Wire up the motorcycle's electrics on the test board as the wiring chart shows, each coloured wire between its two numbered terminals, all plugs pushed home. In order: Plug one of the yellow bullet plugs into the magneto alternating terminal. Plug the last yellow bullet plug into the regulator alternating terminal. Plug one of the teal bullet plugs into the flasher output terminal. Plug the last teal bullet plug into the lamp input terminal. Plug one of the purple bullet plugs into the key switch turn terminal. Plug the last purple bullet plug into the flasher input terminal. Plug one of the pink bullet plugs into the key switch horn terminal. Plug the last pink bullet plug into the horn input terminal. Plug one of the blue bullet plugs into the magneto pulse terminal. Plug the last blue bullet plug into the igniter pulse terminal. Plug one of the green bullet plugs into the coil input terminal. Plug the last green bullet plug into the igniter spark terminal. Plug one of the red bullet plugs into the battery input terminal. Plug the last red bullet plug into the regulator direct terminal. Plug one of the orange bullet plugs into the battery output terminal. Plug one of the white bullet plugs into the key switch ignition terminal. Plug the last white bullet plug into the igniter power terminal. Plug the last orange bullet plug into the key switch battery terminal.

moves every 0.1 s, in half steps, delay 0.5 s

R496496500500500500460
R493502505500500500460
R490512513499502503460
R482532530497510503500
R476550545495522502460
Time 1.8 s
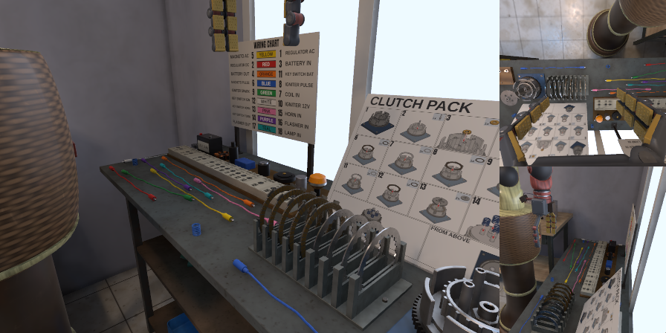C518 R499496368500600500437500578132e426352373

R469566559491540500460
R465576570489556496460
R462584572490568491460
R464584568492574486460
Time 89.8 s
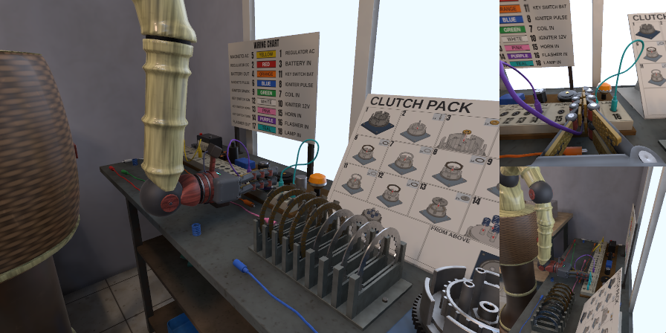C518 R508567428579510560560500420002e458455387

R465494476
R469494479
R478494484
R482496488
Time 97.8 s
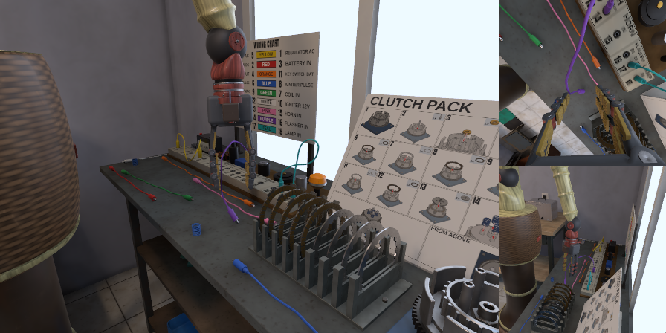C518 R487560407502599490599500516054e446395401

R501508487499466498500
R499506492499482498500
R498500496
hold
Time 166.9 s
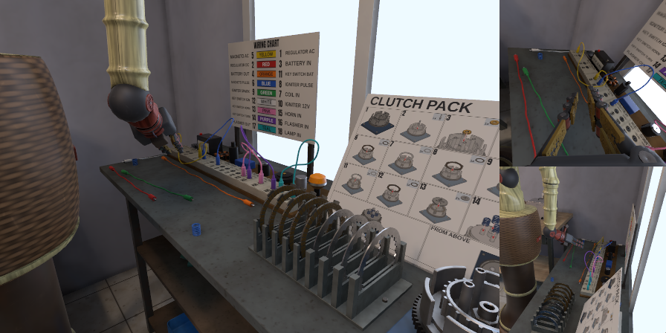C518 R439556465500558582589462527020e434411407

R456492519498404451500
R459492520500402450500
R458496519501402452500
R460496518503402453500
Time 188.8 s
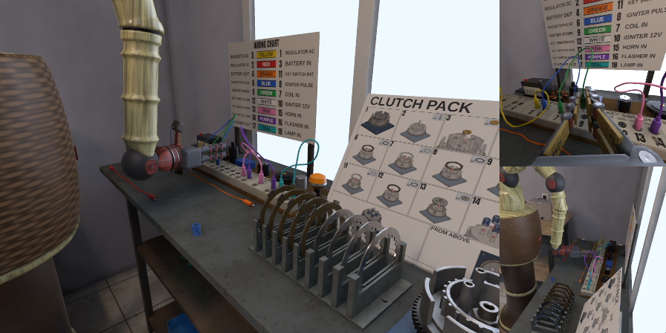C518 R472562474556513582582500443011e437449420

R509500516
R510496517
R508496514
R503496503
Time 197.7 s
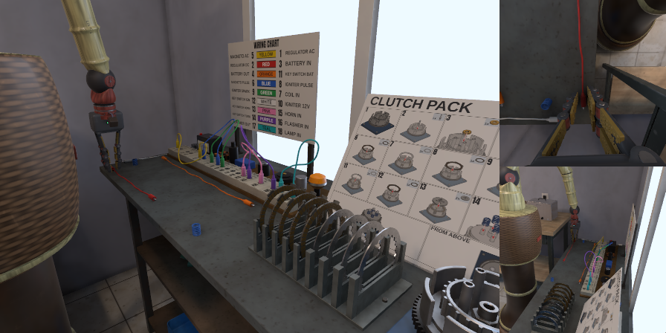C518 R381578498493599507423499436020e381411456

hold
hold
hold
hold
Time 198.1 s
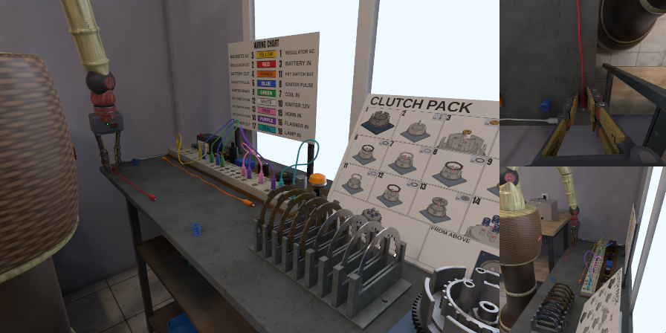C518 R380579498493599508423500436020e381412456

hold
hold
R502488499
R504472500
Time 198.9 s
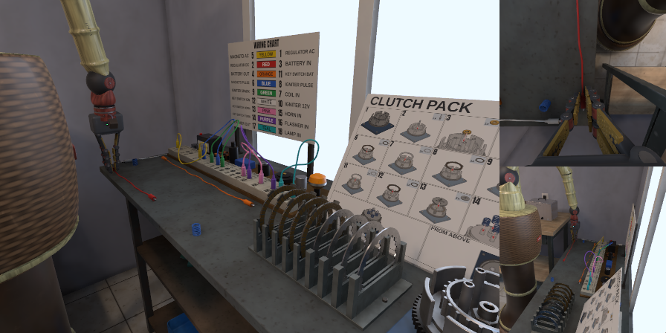C518 R380579498493599507423499436011e381412456

R552440510472452466500
R559454511469446455500
R562468512470444446500
R559474515473444438500
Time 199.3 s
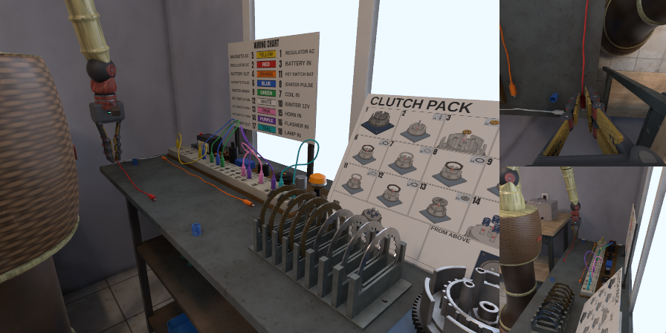C518 R383569499496600505429500430011e381404455

R557480514478446435500
R554482513484448433500
R555482515491448434500
R555484515495446434500
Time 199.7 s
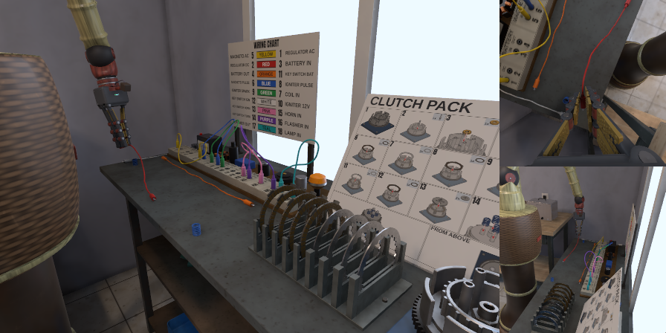C518 R394558501520597488456498410011e378398458

R554486518500444436500
R553488520506442438500
R554492524513442444500
R557498530518442453500
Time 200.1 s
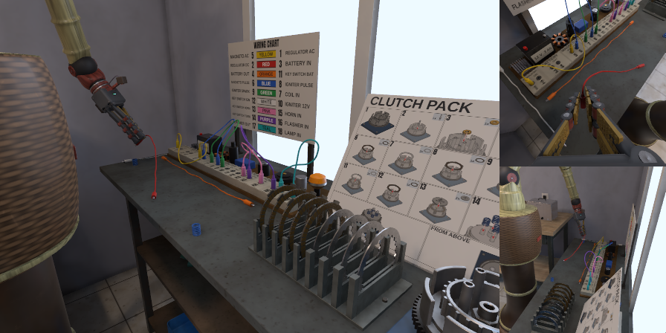C518 R405555504563577489490494401011e367407462

R561508534523446464500
R565518539525452473500
R563526538524464485500
R557532534520476491500
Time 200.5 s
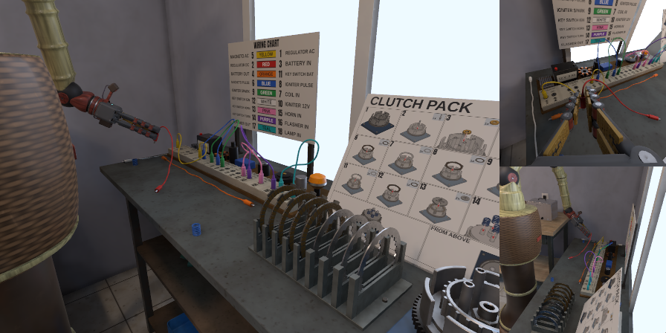C518 R417553508587545519525491404011e360420462

R543528527514486496500
R527522517
R511508506e511524491
R502500499
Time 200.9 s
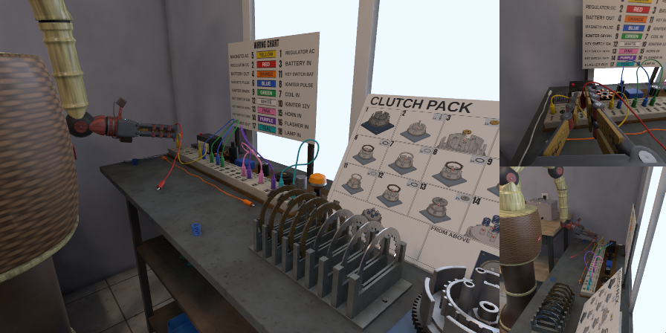C518 R430556516583519553554495416011e370437460

hold
hold
R502498499
hold
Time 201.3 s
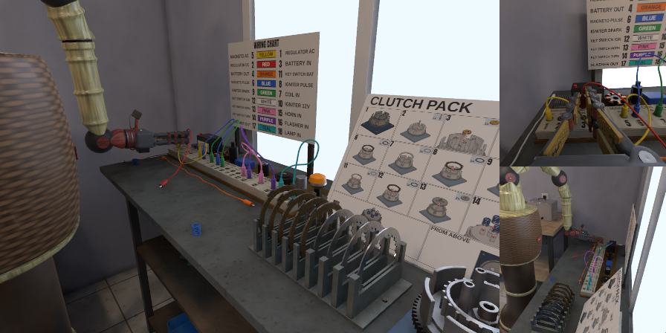C518 R437562522578513561561500421011e380449461

hold
R494500492
R488504488
R487512486
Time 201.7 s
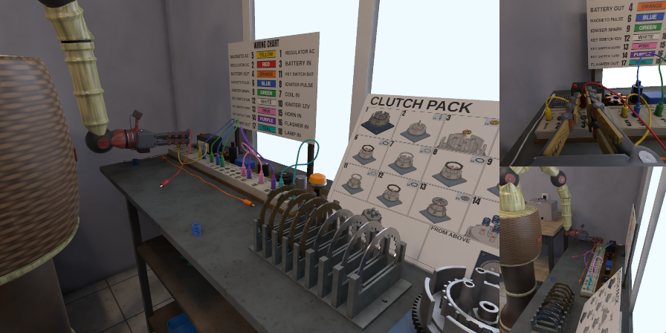C518 R437562522578513561561500421011e380450459

R492514491
R498512495
R503506501
R512500508
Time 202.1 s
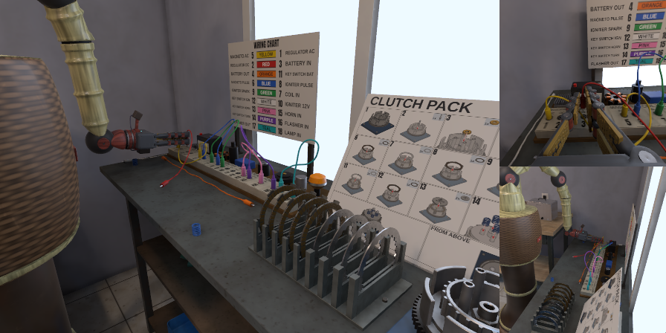C518 R437563521578513561561500421011e380450459

R517498510
R517496508
R511496504
R497496497
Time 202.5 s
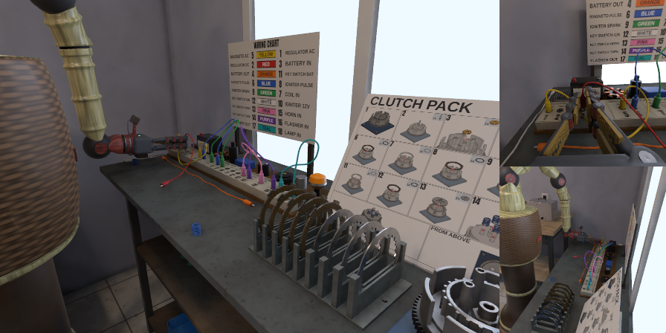C518 R436566520578513561561500421011e379453459

R487496490
hold
hold
R500502496
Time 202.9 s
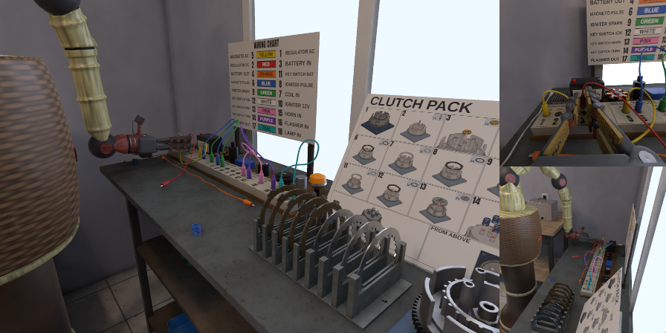C518 R439566522578513561561500421011e381454460

R500508496
R499512494
R499512494
R499514492
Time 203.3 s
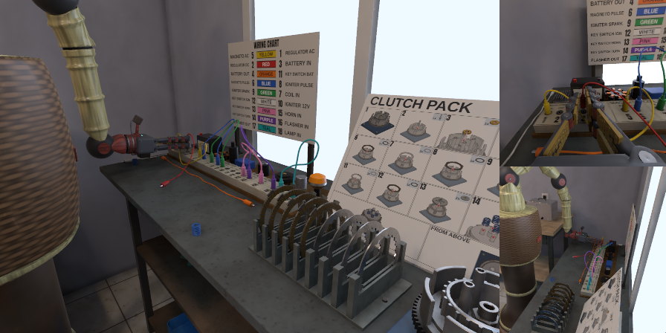C518 R437566522578513561561500421011e380454459

R499516492
R499516492
R501516493
hold
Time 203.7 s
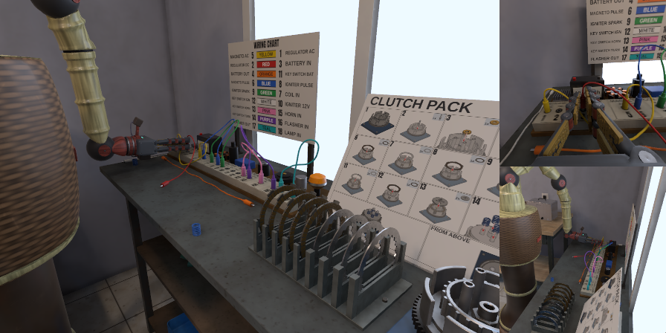C518 R437567521578512561561500421011e380456460

R501508493
R501504493
R500500496
hold
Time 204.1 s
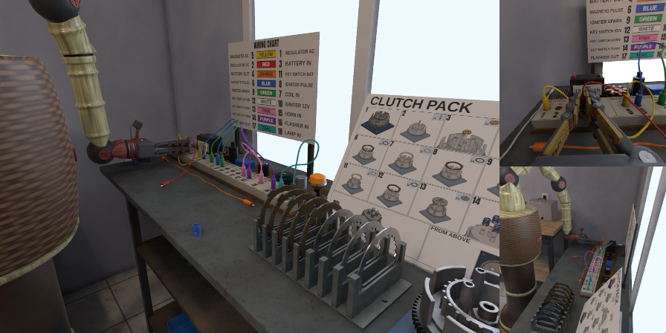C518 R437569521578511561561501421011e380458460

R500500496
hold
hold
R499496498500500500500
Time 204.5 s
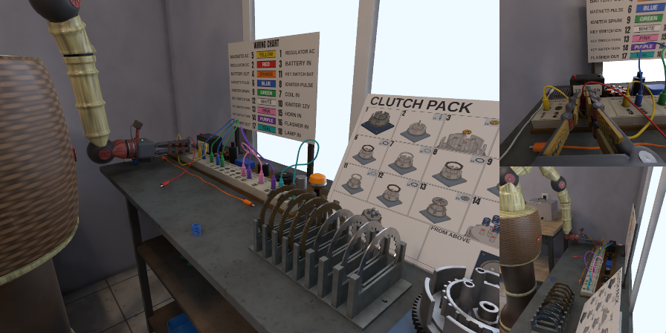C518 R437569521578512561561500421011e380458460

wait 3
R500496496500500500510
R500496496500500500505
hold
hold
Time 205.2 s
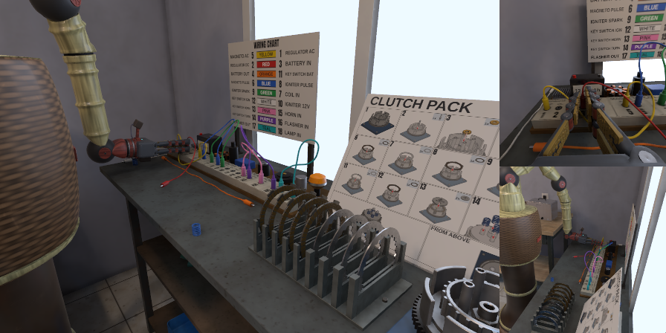C518 R437569521578512561561500421011e380458460

hold
R499496498
R496494495
R485494487
R470488472502502504500
R452478456503504507500
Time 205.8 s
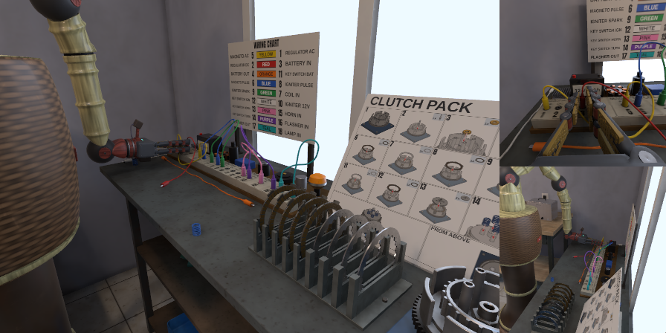C518 R437569521578513561561500421016e380457460

R441468441507508516504
R440464433517518530500
R449462435529532542500
R466466443543546553500
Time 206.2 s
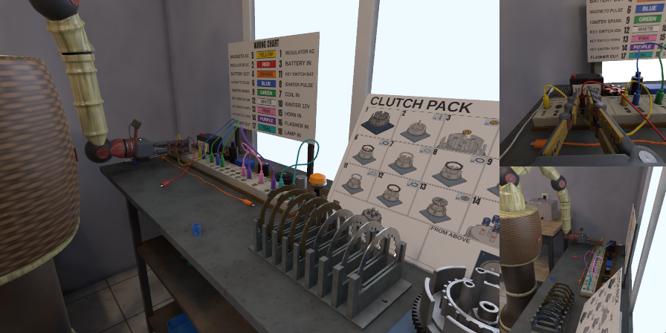C518 R435569520578513561561500421016e379457460

R482472449552558558500
R492478453558566557500
R499482457561570554500
R501484458562572551500
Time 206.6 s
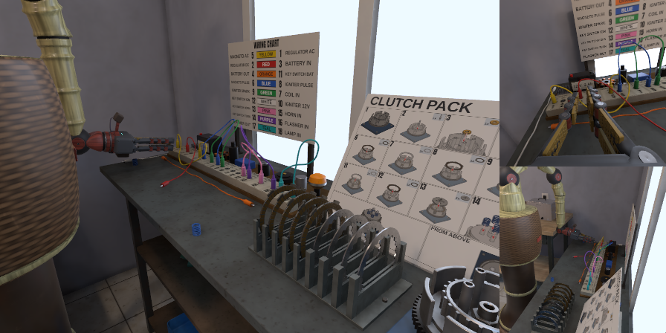C518 R424563508581520555553515417018e370447457

R504484459564576546500
R506486458564580542500
R508488459563582538500
R509488461563584534500
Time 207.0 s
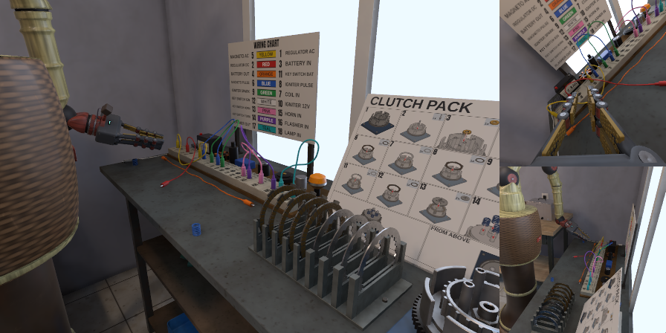C518 R420558498587537532504559419020e362432453

R510490463561588530500
R510490463560590526500
R511490465558592523500
R510492463556594519500
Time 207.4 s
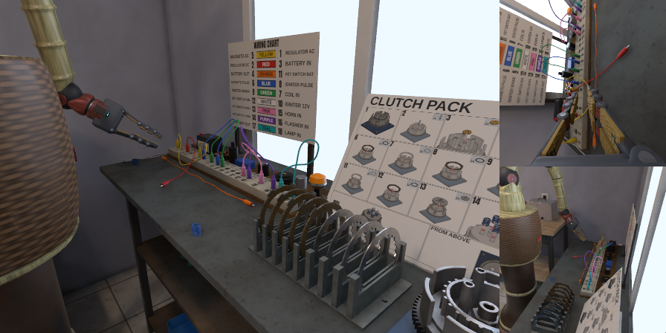C518 R421556490583556507450579464020e365420449

R510492463555598515500
R510494463551600512500
R510494467549600511500
R510494467545600508500
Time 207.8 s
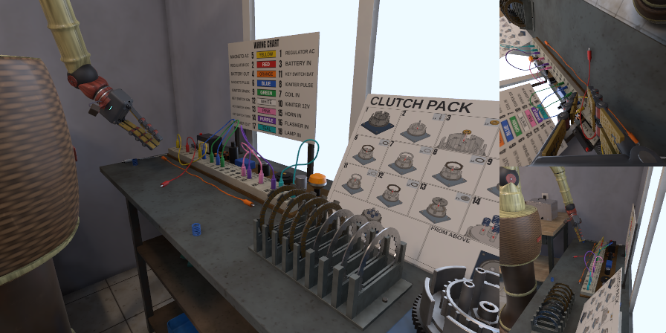C518 R423555483568572488435568534020e373412444

R511494467541602508500
R511496465538604507500
R510494467537606504500
R509496466532608503500
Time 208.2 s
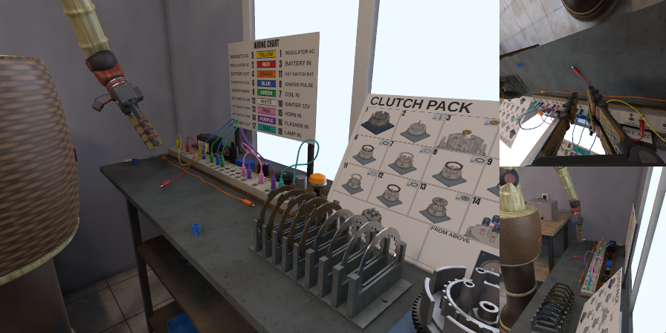C518 R425554476548585478473538588020e381406438

R509498466529608502500
R511500465526608504500
R513504464523608503500
R515514459519604503500
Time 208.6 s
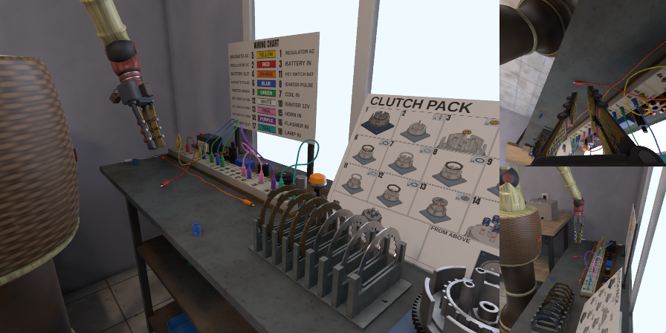C518 R427553470527594477541511591020e389402432

R516524456513594501500
R514534457507576501500
R510540463503554503500
R508538474503530501500
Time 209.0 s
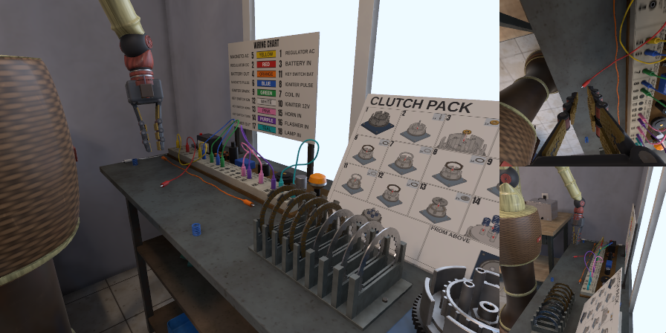C518 R429554463508598483593499537020e395399424

R506526484502512499500
Re543482558
R498500496
hold
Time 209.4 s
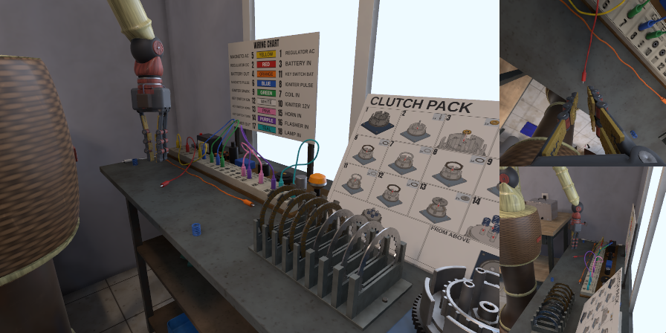C518 R431560455498599489597499476020e401400419

hold
hold
R503500507e514500522
R504508520e521506537
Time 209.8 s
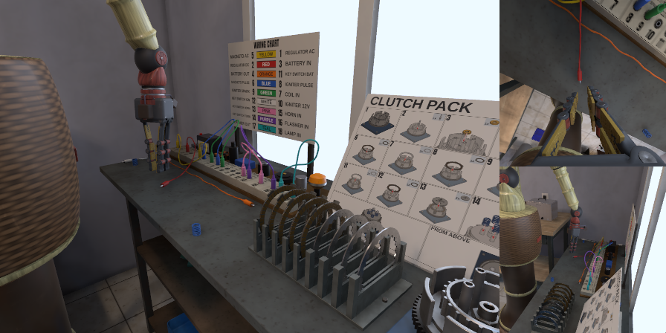C518 R433565453497599490594500467020e404404419

R510522537500502500500e528520553
R511538545e530534559
R510544542e530542554
R507546530
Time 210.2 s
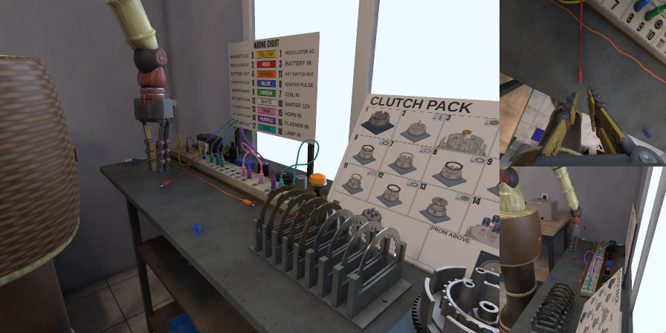C518 R432565453497599490594500467020e404404419

R502540510
R501526502
R498514496503502501500
R499506498
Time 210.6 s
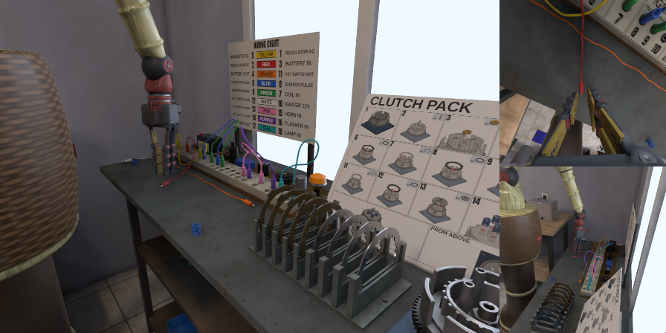C518 R434571461497599489594500466020e409407429

R501502497500500500480
hold
R499502498500500500500
hold
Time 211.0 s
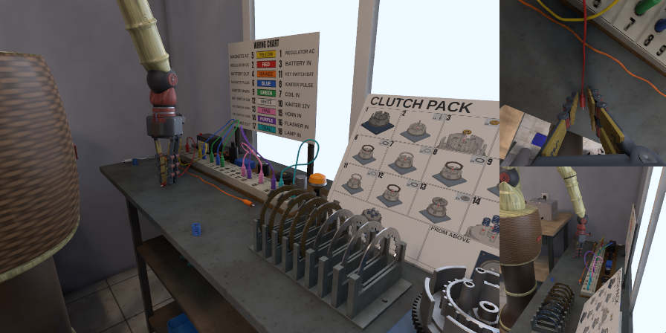C518 R435579464497599489594500466020e412414434

hold
hold
hold
hold
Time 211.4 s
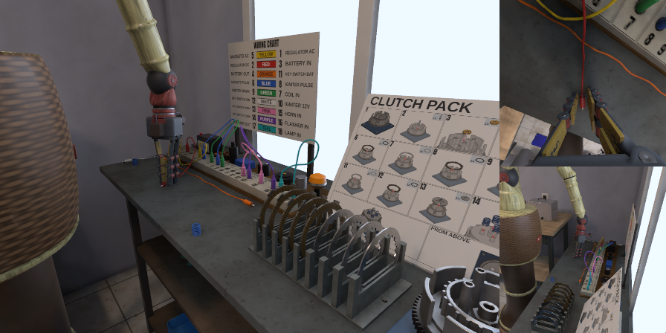C518 R435579464497599490594499466018e412415435

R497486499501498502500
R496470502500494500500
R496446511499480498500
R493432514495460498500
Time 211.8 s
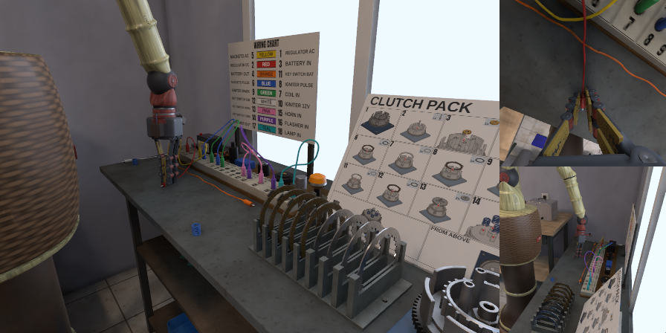C518 R435579464497599490594499466011e412415435

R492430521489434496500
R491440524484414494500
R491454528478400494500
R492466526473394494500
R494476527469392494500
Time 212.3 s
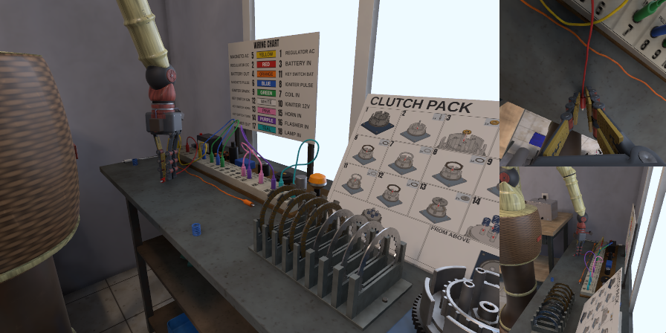C518 R435574465498599490596499471012e410411434

R493480525466392493500
R492482526464394492500
R491484524461396491500
R492486527457398491500
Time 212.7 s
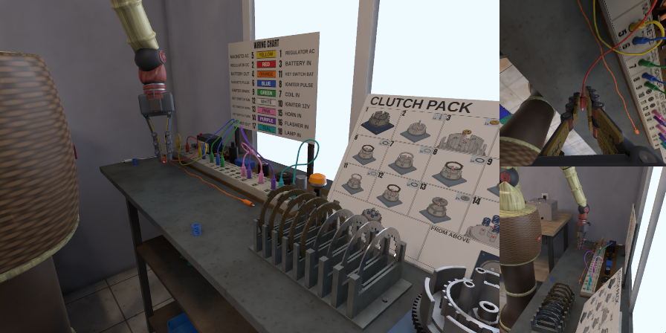C518 R433562470509598482596496527012e402403436

R491486530453400488500
R491488530450402487500
R491488530450404485500
R491490528446406482500
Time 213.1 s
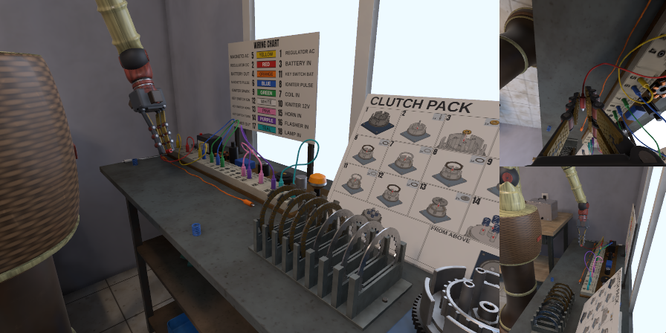C518 R432559476531592474551507586011e394404443

R491490530444408481500
R490490531442410477500
R490490533440412474500
R490492533439414470500
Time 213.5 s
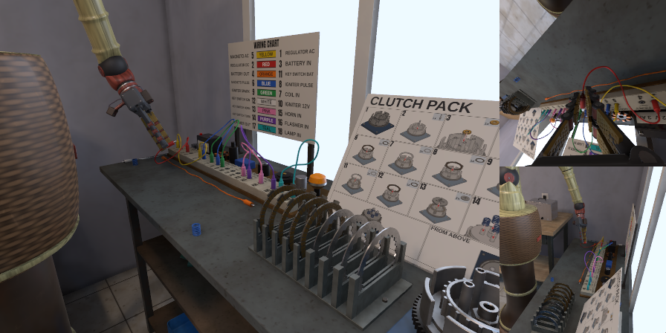C518 R430556482555580477485537592011e384408450

R490492533436416469500
R489492535436418465500
R489492535437420460500
R489492535437422456500
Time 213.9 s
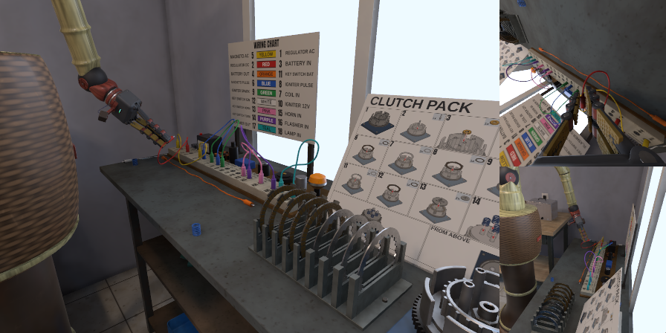C518 R429555489575565492444570545011e374413454

R490492537438424453500
R491494539441426450500
R493494543443428444500
R496498545446430441500
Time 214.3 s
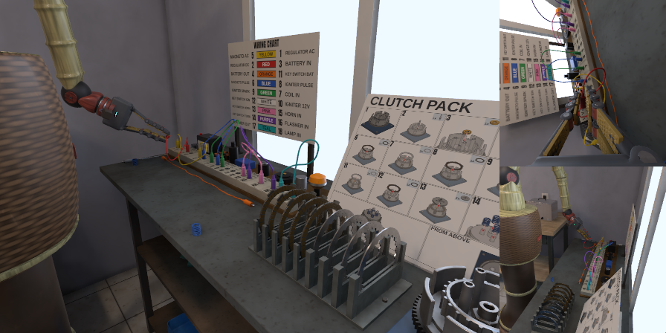C518 R427554497586549515456586475011e368419457

R499500548450432437500
R508508558459440437500
R516516565470448441500
R525526566482460453500
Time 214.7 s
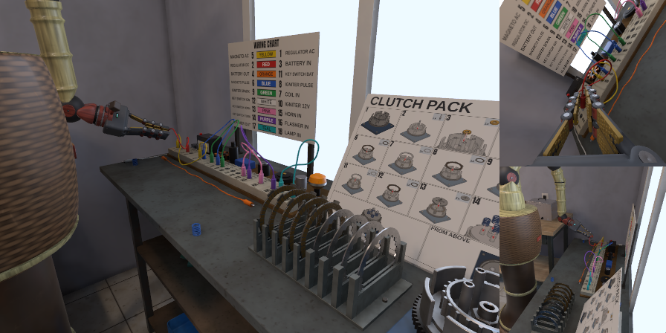C518 R424553506583534544509569429011e367425459

R528532560490472467500
R526530545496486482500
R519524529499494492500
R511512510
